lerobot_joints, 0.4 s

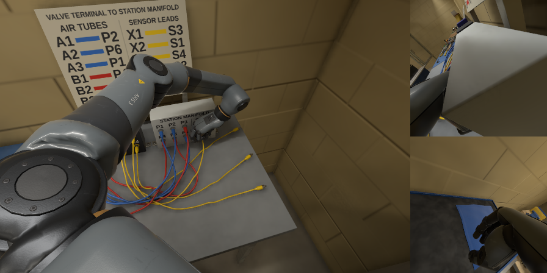R joints 101 128 -95 130 -108 103 -75, 348 -452 316, -1 1 -100, 3 -100 -1, 23, tips 17 27 123, 25 66 124, 6 66 125, -13 40 67. L joints 74 48 -104 50 -87 96 -17, 546 365 53, 1 12 -99, 82 -57 -6, 23, tips 17 -27 123, 25 -67 125, 6 -67 124, -13 -41 66. Torso joints 757. Base. Head 35 48. Camera 115 45 650, 55 38 -74, 57 -82 0
{"right_j1.pos": 101.2, "right_j2.pos": 127.9, "right_j3.pos": -94.5, "right_j4.pos": 129.9, "right_j5.pos": -108.1, "right_j6.pos": 102.6, "right_j7.pos": -75.4, "right_grip.pos": 23, "right_thumb_x.pos": 16.8, "right_thumb_y.pos": 26.9, "right_thumb_z.pos": 123.3, "right_index_x.pos": 25.2, "right_index_y.pos": 65.8, "right_index_z.pos": 124.4, "right_middle_x.pos": 5.6, "right_middle_y.pos": 66.1, "right_middle_z.pos": 124.6, "right_ring_x.pos": -13.1, "right_ring_y.pos": 40.3, "right_ring_z.pos": 66.5, "left_j1.pos": 74.4, "left_j2.pos": 47.6, "left_j3.pos": -103.7, "left_j4.pos": 50.1, "left_j5.pos": -87.4, "left_j6.pos": 96.3, "left_j7.pos": -17.0, "left_grip.pos": 24, "left_thumb_x.pos": 16.9, "left_thumb_y.pos": -27.1, "left_thumb_z.pos": 123.4, "left_index_x.pos": 25.3, "left_index_y.pos": -66.6, "left_index_z.pos": 124.8, "left_middle_x.pos": 5.6, "left_middle_y.pos": -66.9, "left_middle_z.pos": 124.4, "left_ring_x.pos": -13.2, "left_ring_y.pos": -40.6, "left_ring_z.pos": 66.2, "t1.pos": 757.3, "forward.pos": 0.0, "left.pos": 0.0, "turn_left.pos": 0.0, "pan.pos": 35.1, "tilt.pos": 48.1}

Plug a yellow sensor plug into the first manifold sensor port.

{"right_j1.pos": 101.2, "right_j2.pos": 127.9, "right_j3.pos": -94.5, "right_j4.pos": 129.9, "right_j5.pos": -108.1, "right_j6.pos": 102.6, "right_j7.pos": -75.4, "right_grip.pos": 23, "right_thumb_x.pos": 16.5, "right_thumb_y.pos": 27.0, "right_thumb_z.pos": 123.5, "right_index_x.pos": 25.3, "right_index_y.pos": 65.7, "right_index_z.pos": 124.4, "right_middle_x.pos": 5.6, "right_middle_y.pos": 66.7, "right_middle_z.pos": 124.3, "right_ring_x.pos": -13.5, "right_ring_y.pos": 40.2, "right_ring_z.pos": 66.6, "left_j1.pos": 75.9, "left_j2.pos": 49.8, "left_j3.pos": -103.7, "left_j4.pos": 55.0, "left_j5.pos": -87.7, "left_j6.pos": 97.0, "left_j7.pos": -15.2, "left_grip.pos": 23, "left_thumb_x.pos": 16.9, "left_thumb_y.pos": -26.3, "left_thumb_z.pos": 123.7, "left_index_x.pos": 25.0, "left_index_y.pos": -67.0, "left_index_z.pos": 124.8, "left_middle_x.pos": 5.6, "left_middle_y.pos": -65.8, "left_middle_z.pos": 124.7, "left_ring_x.pos": -13.5, "left_ring_y.pos": -40.7, "left_ring_z.pos": 65.9, "t1.pos": 757.4, "forward.pos": 0.1, "left.pos": 0.0, "turn_left.pos": 0.0, "pan.pos": 35.0, "tilt.pos": 48.1}
